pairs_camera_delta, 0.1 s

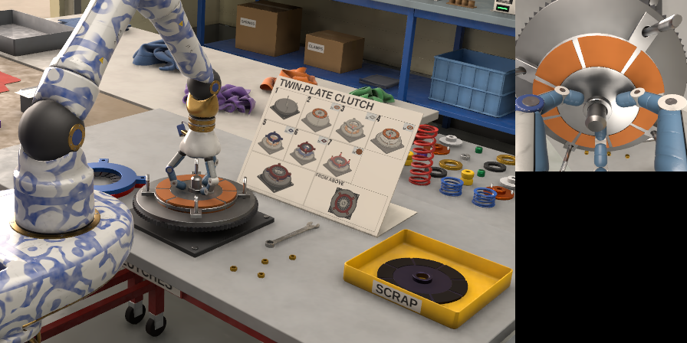R -136 42 1870, -8 93 37, 100 5 8, 47, tips 0 -34 133, 27 15 132, -26 14 132. Base. Camera 822, 6 -93 -37

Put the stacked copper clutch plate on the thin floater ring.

position x=+0 y=+2 z=+0 rotation rx=-0.1 ry=-0.1 rz=+0.1 grip=+10 thumb thumb_x=+0 thumb_y=+0 thumb_z=+1 index index_x=+6 index_y=+4 index_z=+2 middle middle_x=-8 middle_y=+6 middle_z=+5 | base forward=+0 left=+0 turn_left=+0.0
